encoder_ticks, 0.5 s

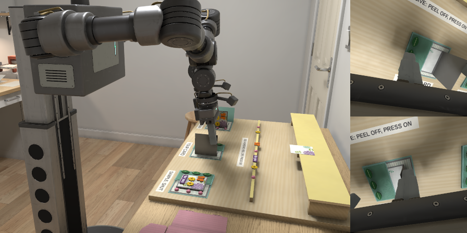R joints 98 6 -114 99 -66 -6 5, 518 -59 80, 18 -1 -98, -4 -100 0, 0. L joints 95 13 -110 111 -64 -17 12, 499 64 86, 25 -13 -96, 10 -98 16, 0. Torso joints 731. Base. Camera 603 -1050 474, -20 93 -30, 98 21 0
3161,2112,746,3174,1294,1979,2103,0,3134,2199,793,3306,1318,1858,2183,0,731,0,0,2048

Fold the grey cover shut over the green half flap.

3125,2038,744,3097,1297,1975,2106,0,3093,2381,857,3313,1466,1818,2142,0,731,0,0,2048
